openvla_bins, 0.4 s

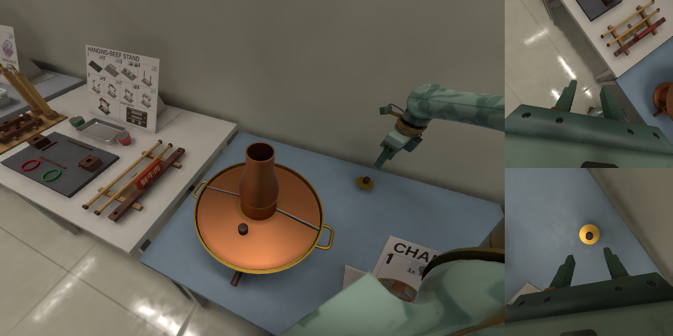R 423 -27 683, -4 65 76, 80 -43 41, 54. L -476 137 286, -14 27 95, 95 -23 21, 44. Base. Head -28 47. Camera 626, 0 -68 -73

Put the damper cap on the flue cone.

127 139 141 128 127 129 125 128 128 128 128 128 128 102 128 128 128 128 128
